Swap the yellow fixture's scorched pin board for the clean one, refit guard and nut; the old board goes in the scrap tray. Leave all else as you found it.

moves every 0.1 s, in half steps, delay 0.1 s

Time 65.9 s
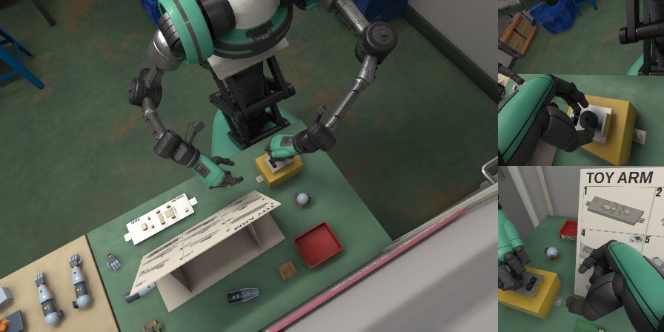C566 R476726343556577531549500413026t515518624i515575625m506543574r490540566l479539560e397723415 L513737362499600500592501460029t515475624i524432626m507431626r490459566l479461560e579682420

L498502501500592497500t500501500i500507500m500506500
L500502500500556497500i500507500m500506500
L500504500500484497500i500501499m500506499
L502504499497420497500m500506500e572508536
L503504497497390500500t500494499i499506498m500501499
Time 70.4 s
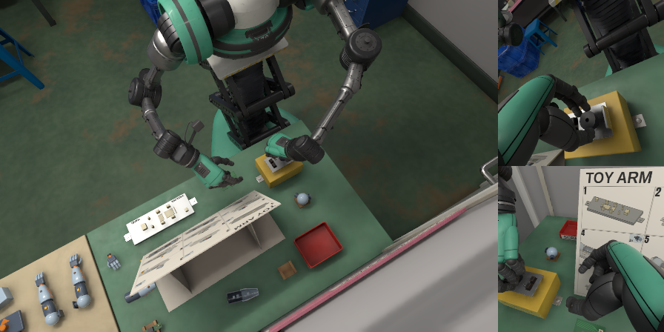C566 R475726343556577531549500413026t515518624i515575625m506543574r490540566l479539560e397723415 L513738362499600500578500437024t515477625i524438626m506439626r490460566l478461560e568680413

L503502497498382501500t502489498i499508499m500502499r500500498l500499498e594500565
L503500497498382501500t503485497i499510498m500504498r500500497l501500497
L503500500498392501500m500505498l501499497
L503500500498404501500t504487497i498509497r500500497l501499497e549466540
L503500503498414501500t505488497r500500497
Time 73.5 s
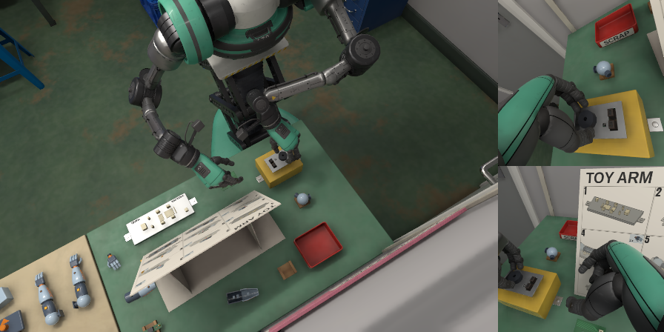C566 R475726343556577531549500413026t515518624i515575625m506543574r490540566l479539560e397723415 L514738362500600500421500562032t515477624i524429625m507429625r491460566l478461559e570687416

L503496503500612500500e587458550
L500498503502616499500
L498498501502616499500
L497498500501612502500e554468546
L500498500501602502500e534454528
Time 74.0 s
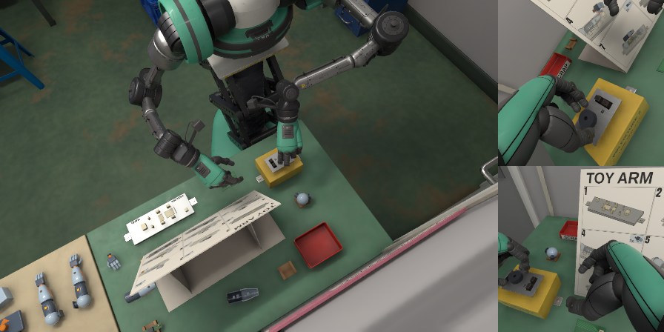C566 R476726343556577531549500413026t515518624i515575625m506543574r490540566l479539560e397723415 L514737362501600501506499600032t515477624i524429625m507429625r491460566l479461560e589678428

L502498499501592502500
L500498497500584503500
L500500497500580503500
L500498497501580502500
L497498500501586502500
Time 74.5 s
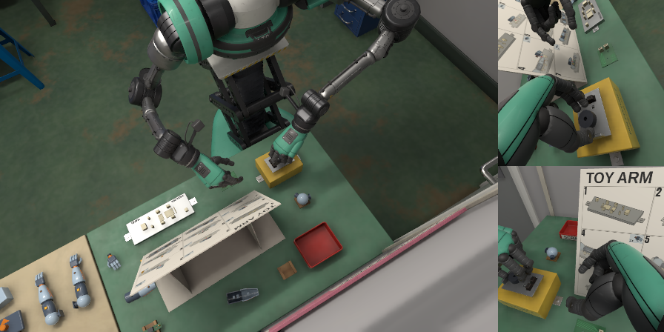C566 R476726343556577531549500413026t515518624i515575625m506543574r490540566l479539560e397723415 L514737362501600500578499563032t515477624i524429625m507429625r491460566l479461560e593671431

L496500501501592502500
L496500501500600500500
L498500501500608500500
L498500501500614500500t500496500i500504500m500505500
L498502501502616499500e403496438
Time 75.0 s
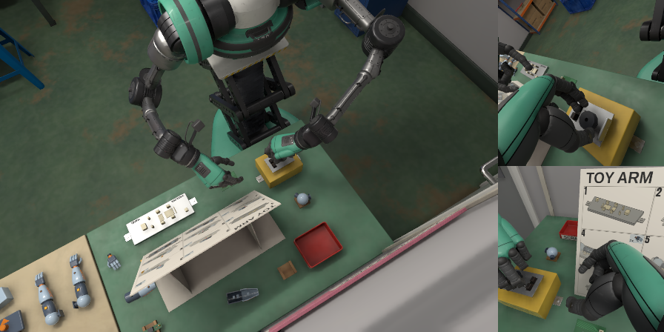C566 R476726343556577531549500413026t515518624i515575625m506543574r490540566l479539560e397723415 L513737362500600500598500482032t515477624i524429625m507429625r491460566l479461560e582680422

L498502501500604497500t500496500i500505500m500505500
L498502501500582497500t499501500i500505500m500506500
L500502500500528497500i500505500m500505500
L500502500499454498500i500505500m500506500e541500518
L504504499499404498500i499500500m500506500
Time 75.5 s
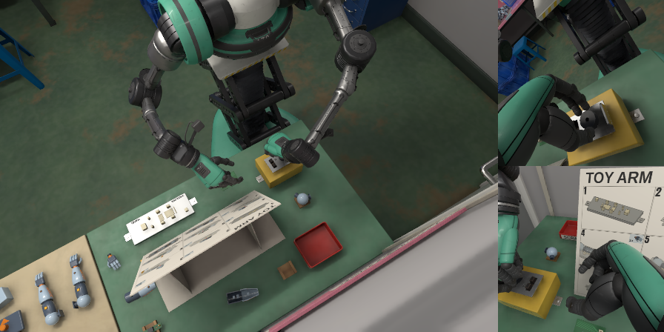C566 R475726343556577531549500413026t515518624i515575625m506543574r490540566l479539560e397723415 L513738362499600500560501420025t515477624i524436625m507438626r491460566l479461560e563679411

L504502499498386501500m500506500
L503500497498384501500t501496500i499502500m499502499e595500566
L504500499498382501500t502491499i500505499m499504497r500500499l500500499
L506500500498390501500t502487497i500507498m499506496r500500497l500500497
L504502502498404501500t502488497m500508496e549462540
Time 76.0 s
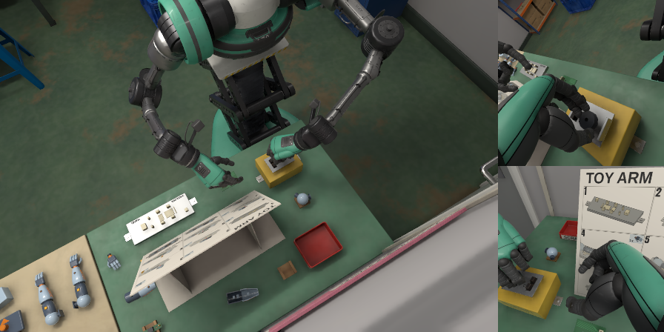C566 R475726343556577531549500413026t515518624i515575625m506543574r490540566l479539560e397723415 L513738361500600500600500503023t514476625i523438626m506439626r491460566l479461559e586679425

L504502502498414501500r500500497
L503500503498418501500t503489498r500500497l501500498e521470519
L501500504498418501500i498507498l501499498
L501500504500418500500r499500497l501499498
L500500506500412500500r499500497l500500498
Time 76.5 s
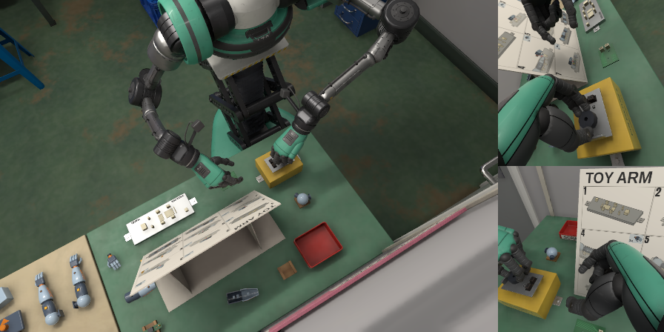C566 R475726343556577531549500413026t515518624i515575625m506543574r490540566l479539560e397723415 L514738361500600500568500574021t514475624i524438625m507439626r491460561l479460555e593672432

L500500506497402500500
L500500506497394500500t503490498r500499498l500500498
L498500504497388500500e444532453
L498500504497386500500
L498498504497384500500t502491498r500499499l500499499e417534445
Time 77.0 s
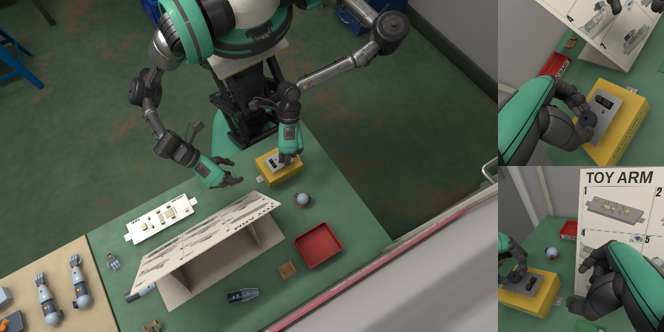C566 R476726343556577531549500413026t515518624i515575625m506543574r490540566l479539560e397723415 L514738361499600501485499599021t515475624i524437626m507439626r490459558l479460553e586679426

L495498504497398500500t501495499i500504499m500504498
L495498504499422498500t499500500i500499500m500499500r500501500l500500501e435518466
L497496503499478498500t500501500m500499500r500501501l500501501e480480483
L497496500499546498500t501502500i499498500m500499500
L500496500500590500500t501503500i500499500m500499500
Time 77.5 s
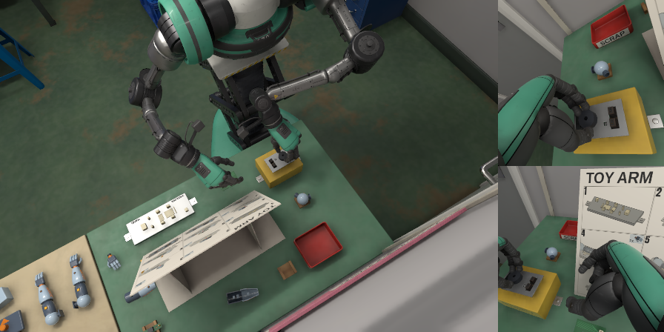C566 R476726343556577531549500413026t515518624i515575625m506543574r490540566l479539560e397723415 L514738362499600500424499565024t514475624i524435626m507437626r490460558l478459553e571683416

L498494501502606499500t500504500i500497500m500497500
L497496500500608500500t500502500i500497499m500496499
L497496500500606500500t500500499i500497499e562472552
L500498500500604500500t500498500i500497500m500497499r500500501l501500501
L500500500501600502500m500497500r500500502
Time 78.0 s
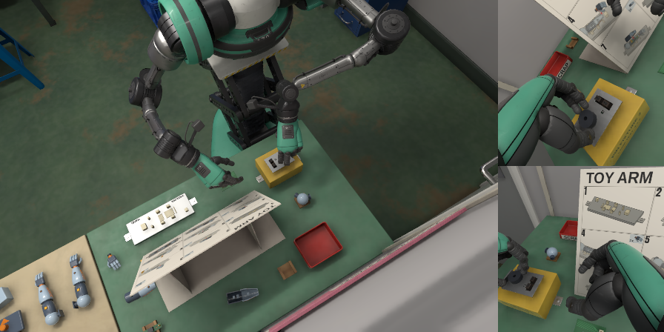C566 R476726343556577531549500413026t515518624i515575625m506543574r490540566l479539560e397723415 L514737362500600500503500600031t514479624i524432625m507433625r490460558l478460553e589676427

L502500499501594502500r500499505l500500502
L502500499501586502500r500500504
L500498497500580500500r500500504l501502503
L499498498500578500500r500501503l501502503
L497500500501582502500l501501503
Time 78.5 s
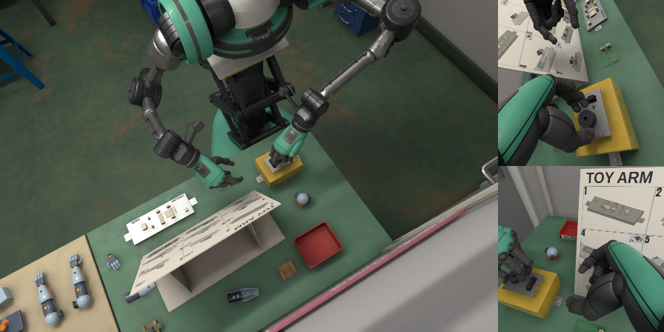C566 R476726343556577531549500413026t515518624i515575625m506543574r490540566l479539560e397723415 L514737362501600500576499565032t515477624i524430626m507430625r490460563l478460555e593670431

L497500500501586502500r500500502
L497500500500594500500
L498500501500602500500t500497500i500504500m499504500l500499502
L497502503500606500500t500495500i500506500m499505500
L498502501502602499500i500506500m500505500
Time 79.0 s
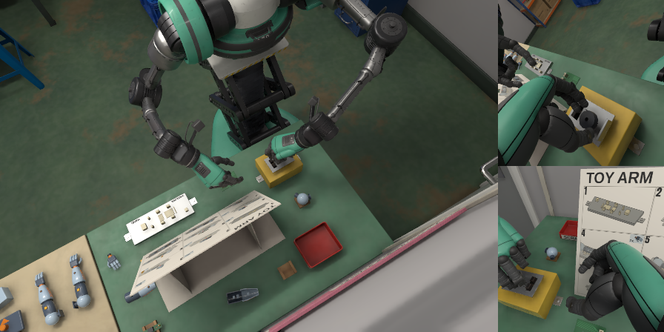C566 R476726343556577531549500413026t515518624i515575625m506543574r490540566l479539560e397723415 L513737362500600500599500490031t515476624i524430626m507431625r490460566l479461559e584679423

L498502501500586497500t500501500i500506500m500505500e425492451
L498502501500554497500i500506500m500505500
L500504500499488498500i500506500m500505500
L502504499499428498500t499499500i500501500m500505500
L504502499500398500500i500502499m500501500e585500554
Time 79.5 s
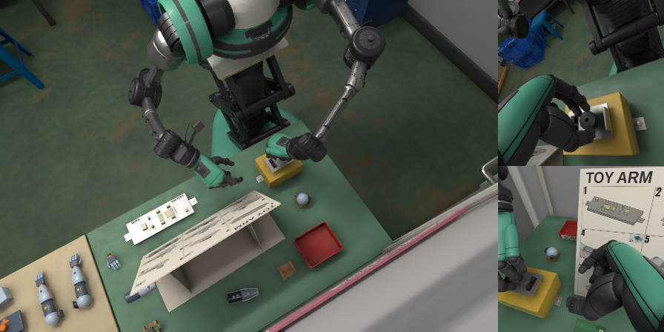C566 R475726343556577531549500413026t515518624i515575625m506543574r490540566l479539560e397723415 L513738362499600500581500441024t516478625i524438626m506439626r490460566l479461560e571680415

L504502499498392501500t501493499i499505498m500503498l500500499
L503502497498394501500t502489498i499507498m500505497r500500497l500500497
L503500497498398501500t502487497i498508497m500508496e556466547
L504500499498406501500i498508498
L504500502498416501500r500500497l501499498
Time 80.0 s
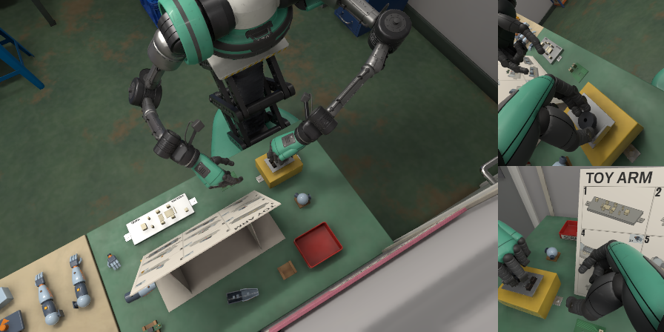C566 R475726343556577531549500413026t515518624i515575625m506543574r490540566l479539560e397723415 L513738362500600500596500529022t515476624i524439626m507438625r491460564l479461558e590676428

L504500502498420501500t502489498m499508497l501499498e514480514
L504500502500420500500r500500497l501499498
L503500503499420498500r499500497l500500498
L503500503499414498500
L503500503497402500500i498509497m500509496r500499497l500500498
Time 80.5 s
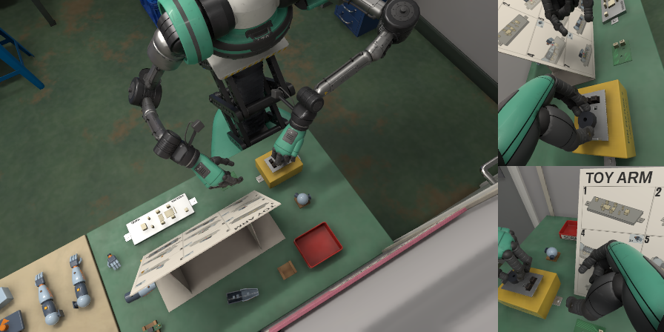C566 R475726343556577531549500413026t515518624i515575625m506543574r490540566l479539560e397723415 L513738361500600501552500586022t515474624i524438626m506437626r490460560l479460555e593672431

L503500503497394500500e458530462
L503500503497392500500t502491498r500499498l500499498
L501500504499392498500e429528447
L500500506499392498500m500508497
L500498506499404498500t501495499i499504499m500504499
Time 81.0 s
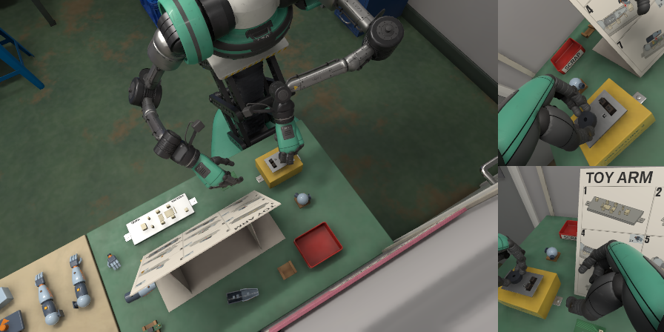C566 R476726343556577531549500413026t515518624i515575625m506543574r490540566l479539560e397723415 L514738361499600500463500593022t516475624i524438626m506438625r490459557l479459552e582680422

L500498506499424498500t499500500i500499500m500499500r500500501l500501501e439518468
L498498504499452498500t500501500
L498498504t500502500i500499500m500499500e481494487
Lt500503500i500499500m500499500
Lt500504500i499498499m500498499
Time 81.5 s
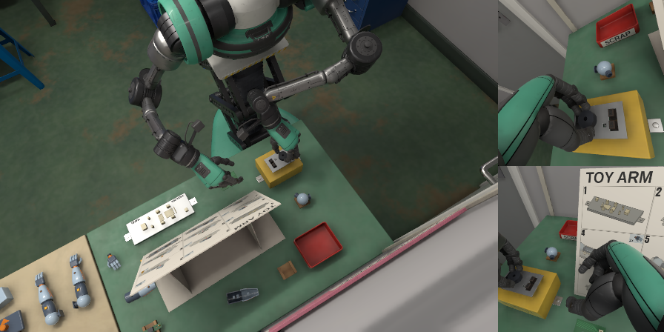C566 R475726343556577531549500413026t515518624i515575625m506543574r490540566l479539560e397723415 L514738362499600499418500558026t516476624i525436627m506435626r490459558l478460553e569684415

L500498500500498500500i499492499m500494499r500500502l501500502
L500498500t499500500i499493499r500501504l500500502
L500498500500506500500t499498500i499495499l501502503
L500498500500544500500i500499500m500499500l501502503
L502498499502584499500t500499500i500501500r500500502l501501503
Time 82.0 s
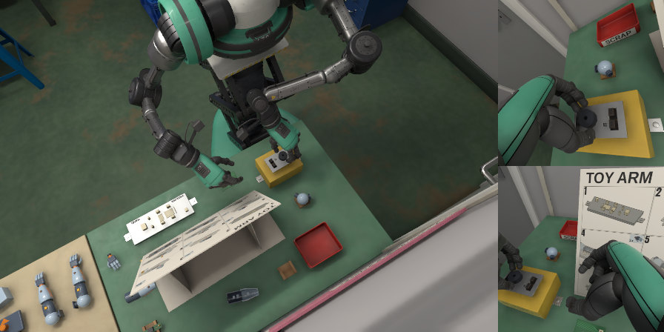C566 R475726343556577531549500413026t515518624i515575625m506543574r490540566l479539560e397723415 L514738362499600500419500559035t515478624i524428625m506429625r490460561l478460555e569684415

L503498500502604499500r500500502e580460542
L500496500500608500500r500500502l500500502
L497496500500608500500i500501500r500500502
L499498498500600500500r500500502e556470547
L502502499500564500500l500499501
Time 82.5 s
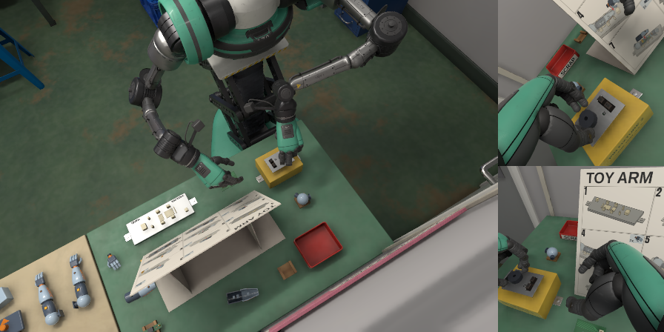C566 R476726343556577531549500413026t515518624i515575625m506543574r490540566l479539560e397723415 L514737362500600500492500600034t515477624i524429625m506429625r490460564l479462558e587676426

L502508499500526503500
L498514501r500500501
L500510500
L500506500
hold
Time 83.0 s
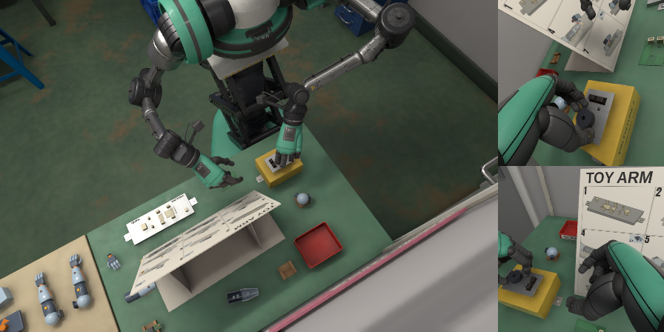C566 R476726343556577531549500413026t515518624i515575625m506543574r490540566l479539560e397723415 L514739362499600500521500598033t515477624i524429625m506429625r490460566l479461559e591674429

hold
Lt500497500i500503500m500503500
Lt500495500i500505500m500505500
Lt500495500i500505500m500505500
Lt500500499i500505500m500505500
Lt500501500i500505500m500505500
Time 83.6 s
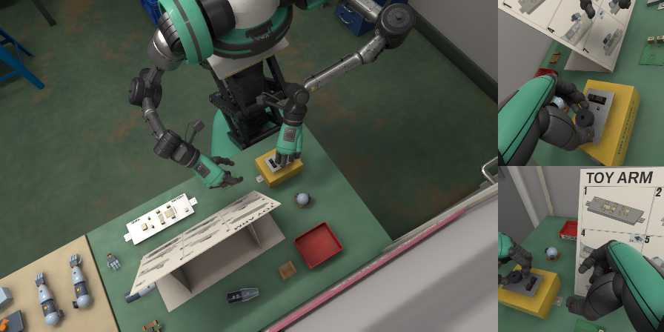C566 R476726343556577531549500413026t515518624i515575625m506543574r490540566l479539560e397723415 L514739362499600500521500598027t515475625i524434625m506433625r490460566l479461559e591675429

Li500505500m500505500
Lt500499500i500501500m500501500
Lt501493499i499502499m500501499r500499499
Lt501489497i499504498m500503498r500500497l500500497
Lt501487497i499505498m500505498l501500497
L500498500500494500500t501489497i499506498r500500497
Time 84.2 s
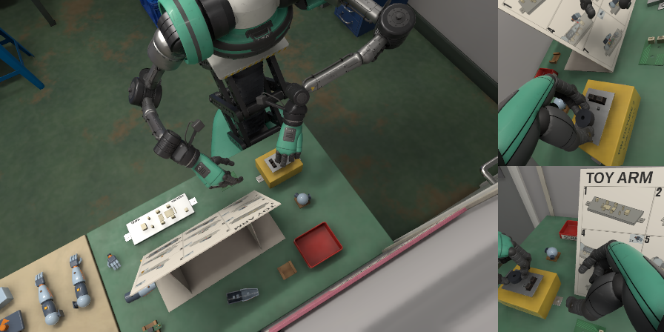C566 R476726343556577531549500413026t515518624i515575625m506543574r490540566l479539560e397723415 L514739362499600500521500598023t515474624i524436625m506436625r490460564l479461558e591675429

L500498500500460500500t501489498i499507499m499506498r500500497l501499498
L500500500500424500500t501492499i499505499m499504499l500500498e460522465
L501500502499404498500r500500497l500500498
L501500502499400498500t502491498r500500497l500500498
L500500503499400498500t502489497i499506498m500505498l500499498e426532455
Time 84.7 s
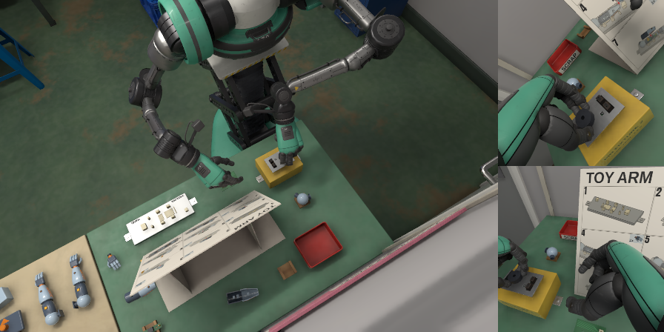C566 R475726343556577531549500413026t515518624i515575625m506543574r490540566l479539560e397723415 L514740362499600500467500595023t514474624i524436626m506437625r491460560l479460555e584679424

L500498503500406500500t502488497r499499498l500499498
L500490503500440500500i499507498r499499498l500499498
L498484501t500489497
L500480500t500491498i499506498r500499499
L500480500t500493499i500505499m500503499l500499499
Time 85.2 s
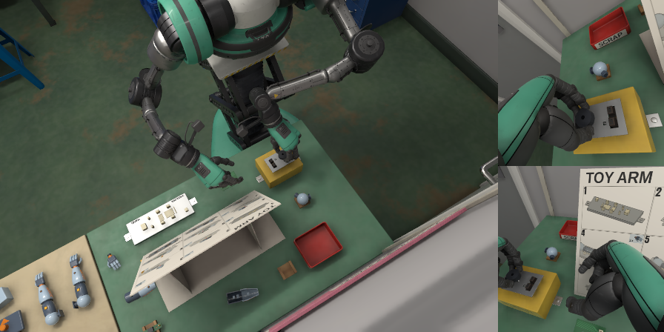C566 R476726343556577531549500413026t515518624i515575625m506543574r490540566l479539560e397723415 L514738362499600500424500565022t515474624i523436626m506437625r490459557l478459552e571685416

L500488500r500498499
L500496500500498500500
hold
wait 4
L500500503
hold
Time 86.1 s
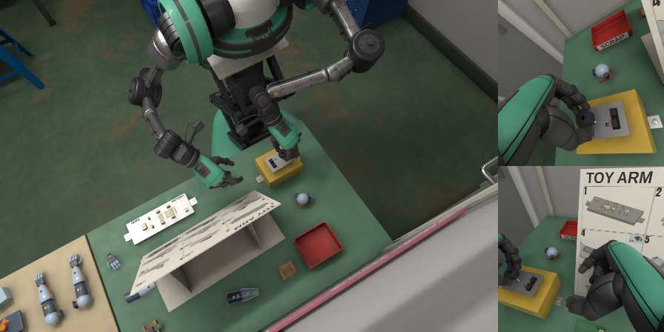C566 R476726343556577531549500413026t515518624i515575625m506543574r490540566l479539560e397723415 L514735362499600500423500564023t515475625i524437626m506437625r490457556l478458551e571684416

hold
hold
L505494496
L512488490500502500500
L527486480e515482503
L542490472502504499500
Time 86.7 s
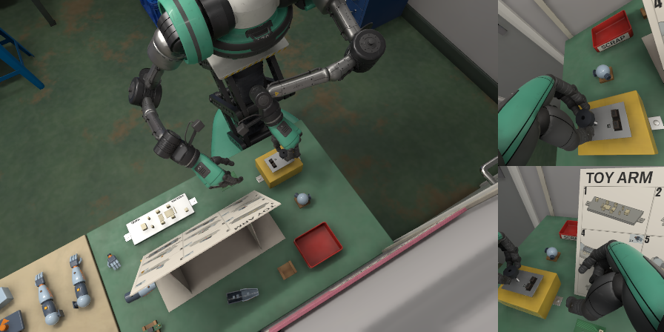C566 R475726343556577531549500413026t515518624i515575625m506543574r490540566l479539560e397723415 L515734361499600500424500564023t515475625i524437626m506437625r490457556l478458551e572683416

L554504471
L561518473
L563528476
L560534478
L557540481
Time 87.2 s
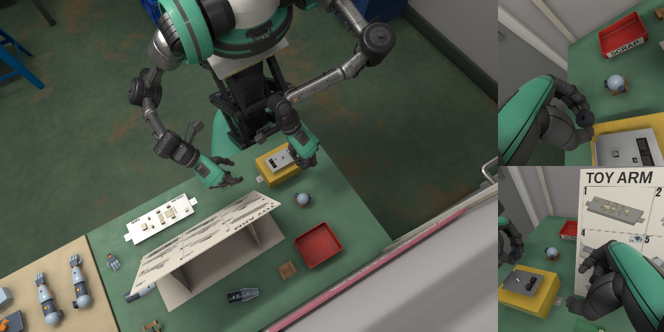C566 R476726343556577531549500413026t515518624i515575625m506543574r490540566l479539560e397723415 L529737354500600501425500566023t515475625i524437626m506437625r490457556l478458551e579682420

L554544483e520506517
L551548486
L545550485t501491498
L535552489499498498500
L526548494i499505498
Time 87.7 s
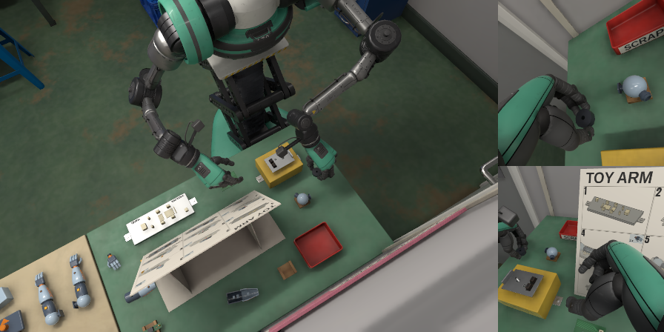C566 R476726343556577531549500413026t515518624i515575625m506543574r490540566l479539560e397723415 L543749350500600500425500566023t515474625i524437626m506437625r490457556l478458551e584685425

L516536497
L507526499
L500518500
L498514501t500494498i499504499m500502499
L500508500t500498500i500501500m500501500
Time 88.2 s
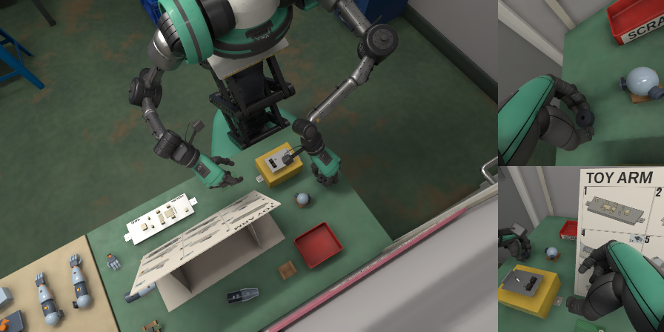C566 R476726343556577531549500413026t515518624i515575625m506543574r490540566l479539560e397723415 L547758349501600500424500565022t515474624i524437625m506437625r490457556l478458551e583689426

Lt500501500i500499500m500499500
Lt500501500i500499500
Lt500501500i500498500m500498500
Lt500502500i500497500m500497500
Lt500505500i500493500m500492500r500501501l500501501
